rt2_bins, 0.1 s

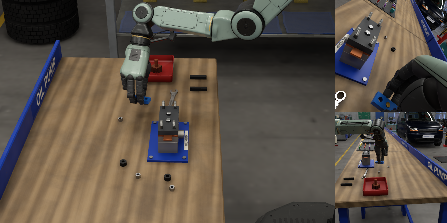R 656 -41 889, 0 0 -100, 26 97 0, 20, tips 20 36 148, 31 75 150, 8 75 150, -14 51 68. Base. Camera 471 1494 1859, 5 -83 -56, -100 -5 -2

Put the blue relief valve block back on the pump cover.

0 127 129 145 128 128 128 243 128 128 128 128 128 128 128 128 128 128 128 128 128 128 128
